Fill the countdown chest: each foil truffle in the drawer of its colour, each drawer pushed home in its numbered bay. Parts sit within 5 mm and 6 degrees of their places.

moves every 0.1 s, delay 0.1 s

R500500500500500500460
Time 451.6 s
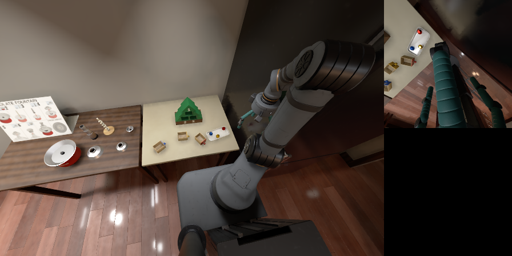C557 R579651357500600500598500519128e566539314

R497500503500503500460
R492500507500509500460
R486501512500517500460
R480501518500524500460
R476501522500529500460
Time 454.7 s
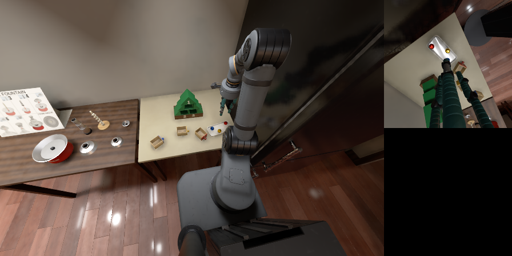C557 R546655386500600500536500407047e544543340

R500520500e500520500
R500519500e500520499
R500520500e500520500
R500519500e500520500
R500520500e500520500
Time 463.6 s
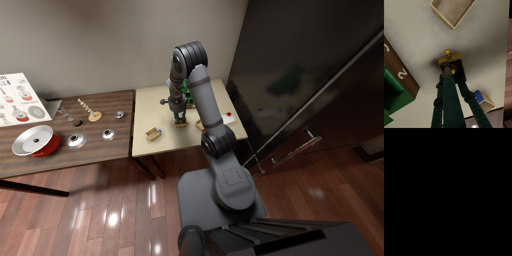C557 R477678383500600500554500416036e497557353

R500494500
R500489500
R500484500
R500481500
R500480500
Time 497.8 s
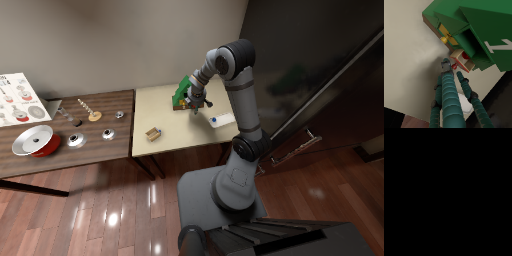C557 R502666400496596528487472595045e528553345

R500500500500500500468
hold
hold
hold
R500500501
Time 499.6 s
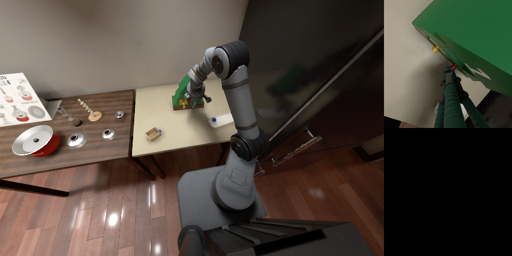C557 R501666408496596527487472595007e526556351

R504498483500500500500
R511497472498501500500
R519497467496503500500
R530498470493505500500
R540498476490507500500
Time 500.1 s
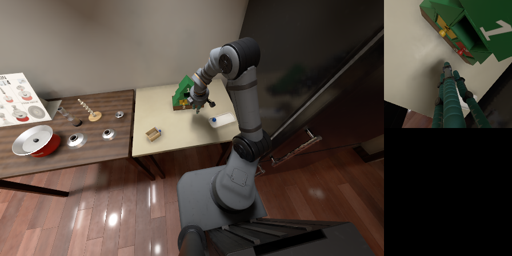C557 R507665396497597524490475596032e530551344

R546498479488509500500
R545498480487509500500
R540501482489508500500
R533504485491506499500
R523508490493504499500
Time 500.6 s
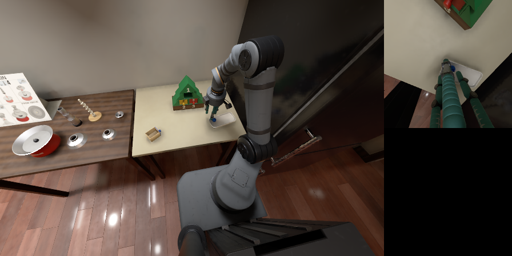C557 R530664386498600505504495600046e543549342

R512510495496503499500
R504507498
hold
R500500500
hold
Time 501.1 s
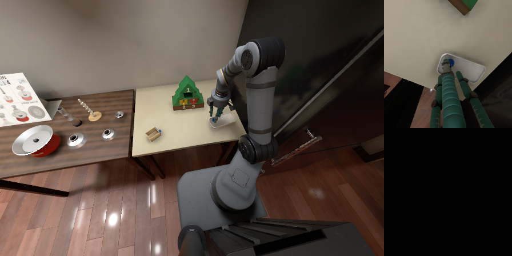C557 R535667384500600500508500600046e546550345

hold
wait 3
R500506500
R500513500
R500516500
R500515500
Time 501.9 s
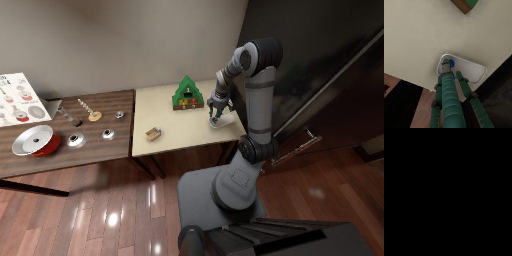C557 R535670384500600500508500600046e546552347

R500513500
R500510500
R500506500
hold
hold
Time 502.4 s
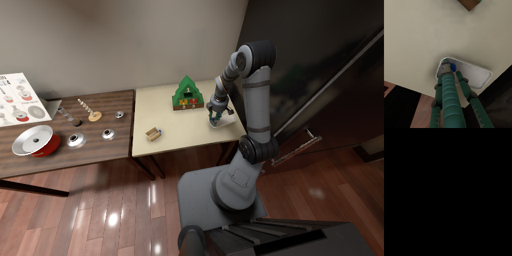C557 R535677384500600500508500600046e545555350

hold
R500499500500500500486
hold
R500500500
hold
hold
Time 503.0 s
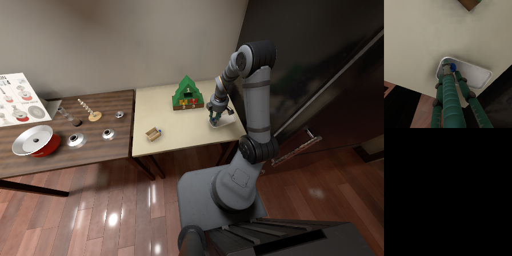C557 R535676384500600500508500600035e545555350

hold
R500494500
R500485500
R498474500
R495464499500503500500
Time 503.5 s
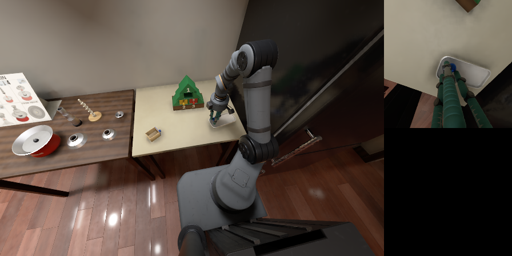C557 R535674384500600500508500600033e545553348

R484465496500509500500
R468476493500517500500e488491484
R455487490499523500500
R450494489499526500500
R448497489500527501500
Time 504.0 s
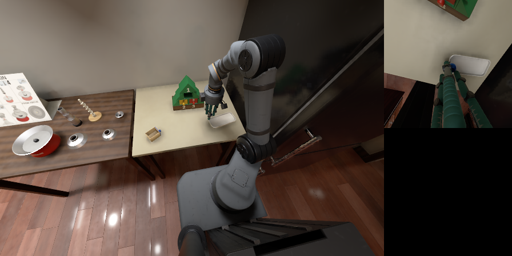C557 R522659381500600500531500595033e541547339

R448499488500527501500
R449499487500527501500
R448498488499528501500
R448498488499528501500
R448499488500528501500
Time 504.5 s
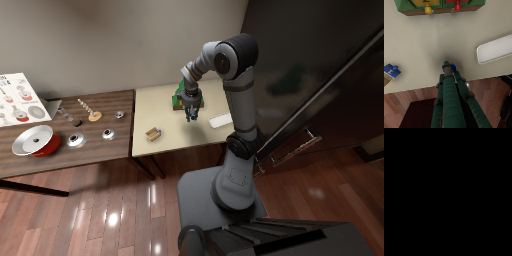C557 R494658374500600500574500568033e524547338

R449499488500528501500
R449498489500527501500
R448498489500528501500
R448498488500528501500
R449498488500527501500
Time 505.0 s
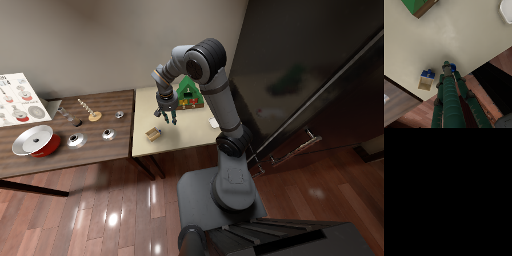C557 R466657367499600500598500521033e505550337

R449498488500527500500
R453499489500525500500
R459499491500522501500
R470499494500516501500
R480499496501511501500
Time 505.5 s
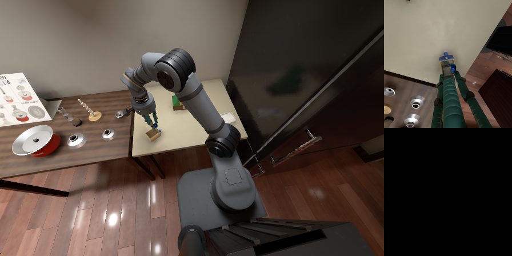C557 R440656361500600500597500474033e486555335

R488499497501507501500
hold
R500500500
hold
hold
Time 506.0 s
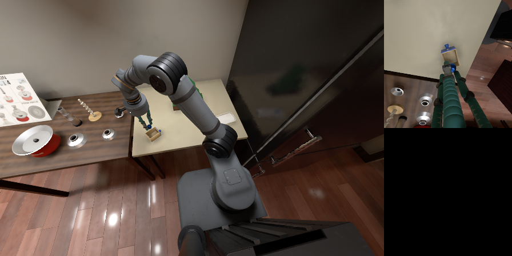C557 R434656359499600500593501463033e481556334

hold
hold
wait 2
R500510500
R500521499499500499500
R499527499
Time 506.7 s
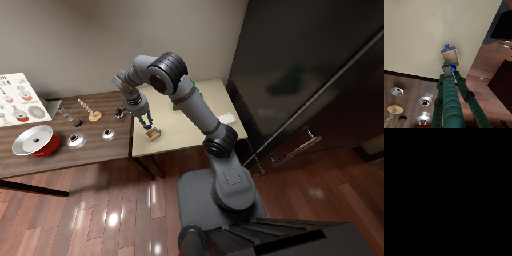C557 R434657360499600500593501463033e481557335

R499526499
R500522499
R501519500
R500517500e497511504
R500516500
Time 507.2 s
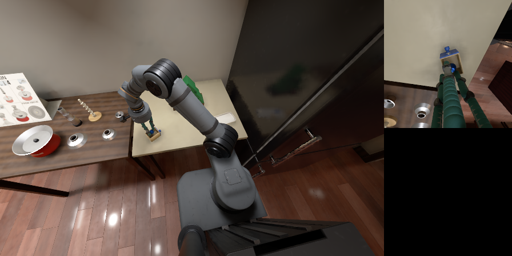C557 R434670359500600499593500463033e477563337

R500513500
R500509500
R500505500
hold
hold
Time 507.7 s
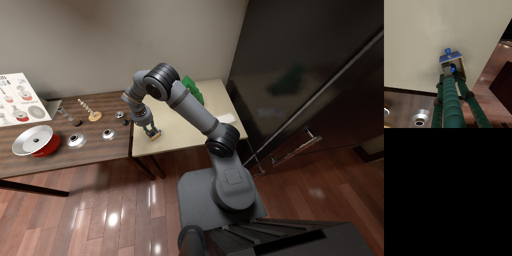C557 R434677359500600500593500463033e475566338

hold
R500500500500500500503
hold
R500498500
R500494500
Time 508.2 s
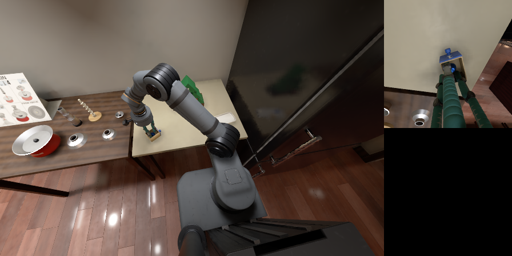C557 R434677359500600500593500463036e475566338

R500489500
R500485500
R500481500
R500480500
R500484500
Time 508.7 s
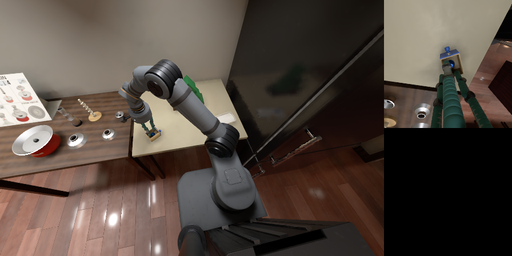C557 R434669359500600500593500463036e477563337

hold
hold
hold
hold
R501500500500494500540
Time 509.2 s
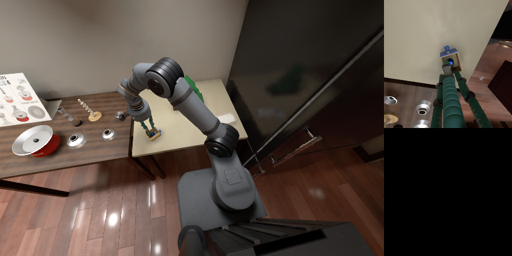C557 R434666359500600499593500463036e479561336

R503500501500487501540
R504500502499479502540
R506500503498472502540
R507500503499469502500
R507500503499467503500
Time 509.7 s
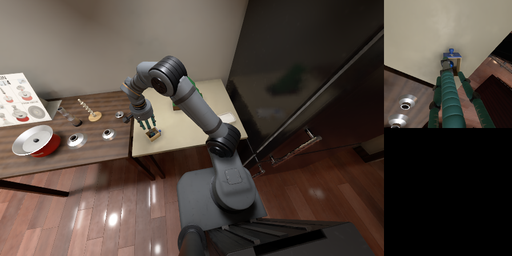C557 R436666360498600498600502498062e481561338

R507500502499466504500
R507500503499467504500
R507500503500467503500
R506500503500466504500
R506500503500466504500
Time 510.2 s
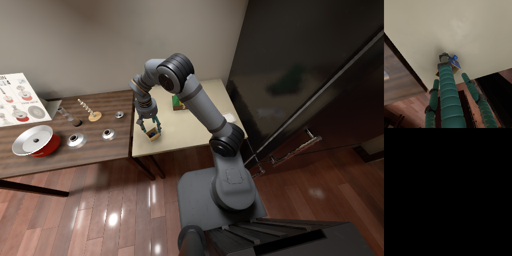C557 R439666362493600494581509558081e486560340

R507500504501467504500
R507500504501467505500
R507500503501467505500
R507500503502467505500
R507500503502467505500
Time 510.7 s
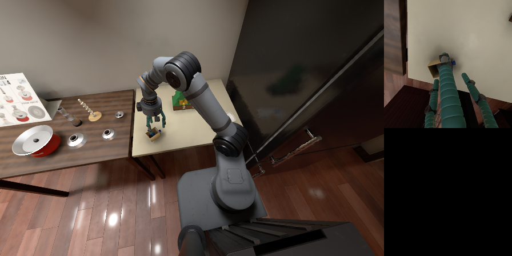C557 R443666363489599490530512595081e491560342

R507499503502469505500
R506500503502473505500
R504500501501480504500
R502500501501487502500
R501500501500493501500
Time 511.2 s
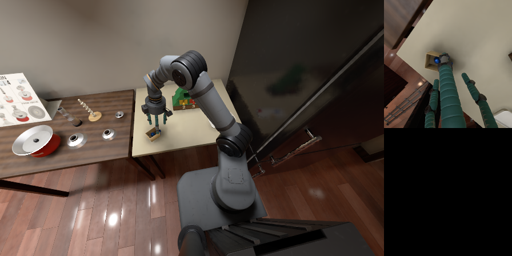C557 R446666365486598488481510598081e496560344

R501500500500498500500
hold
R500500500
hold
hold
hold
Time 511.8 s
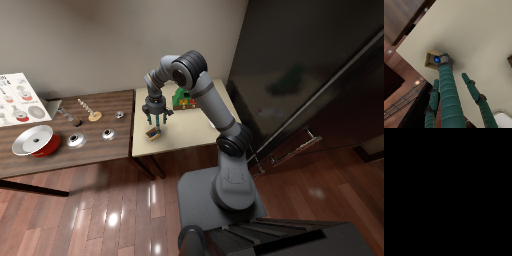C557 R446666365486598487477509597081e496560345

hold
R499508501
R499516502
R499519502
R500519501
R500517500
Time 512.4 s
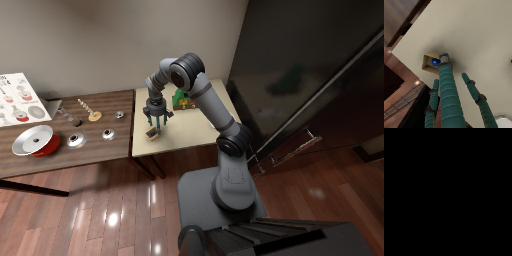C557 R446671365486598487478510597081e494563346

R500514500
R500508500
hold
hold
hold
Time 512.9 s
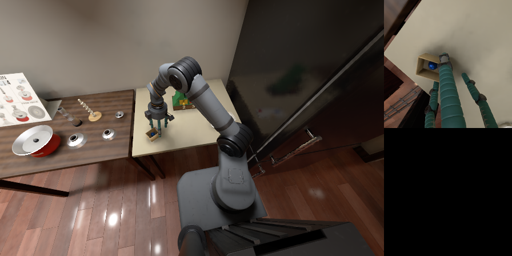C557 R446677366486598487478509597081e492566348

R500500500499500500479
hold
R499500500500500500500
hold
hold
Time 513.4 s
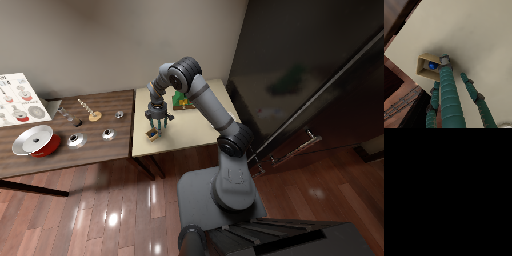C557 R446677366486598487478510597070e492567348

R501500500500500500493
hold
hold
R500496500
R500488500
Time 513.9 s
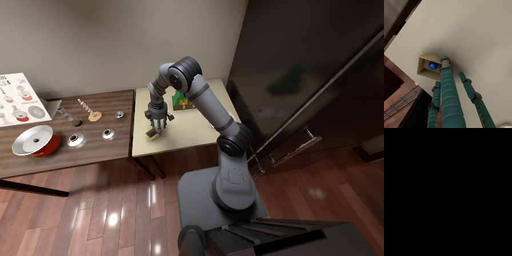C557 R446677366486598487478510597063e492566348

R500479500
R500471500
R502467501500503500500
R507466503500509500500
R514471505499516500500
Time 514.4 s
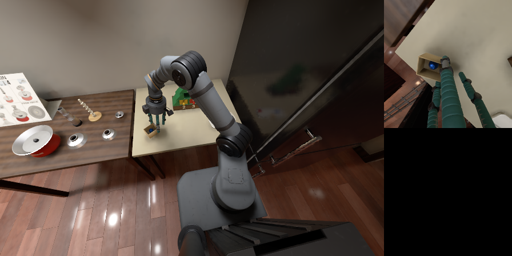C557 R446665366485598488479509597063e496560345

R519479507499523500500
R522488509500527499500
R522494509500528499500e522492494
R522496509500529500500
R523496509499529500500
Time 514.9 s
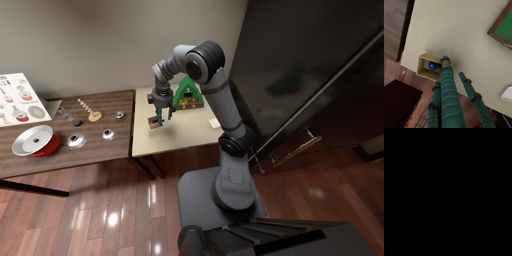C557 R456655370482598495522509597063e508552341

R522497508499528500500
R522498509500528500500
R522497509500528499500
R523496509500528499500
R523497509500528500500
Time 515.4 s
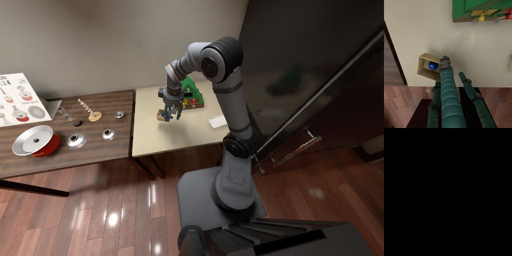C557 R468653375482598504569510572063e517548338

R523498509500529500500
R523497508500529500500
R522497508500528499500
R523497508500528499500
R523497509500528500500
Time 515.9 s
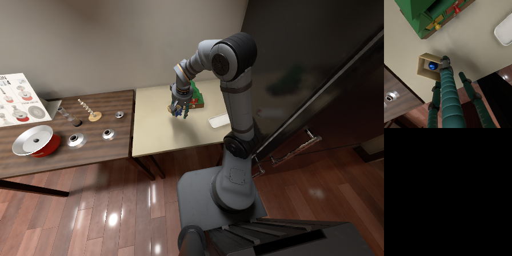C557 R481652380487598513596510526063e523545335

R522497509500528500500
R521497508500526499500
R518498509500523499500
R514498511500519500500
R509498513500513500500
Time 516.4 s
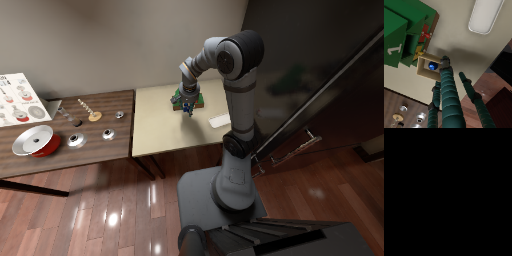C557 R493650385495598517597509476063e526543334

R505500512500507499500
R501500509
hold
hold
R500500500
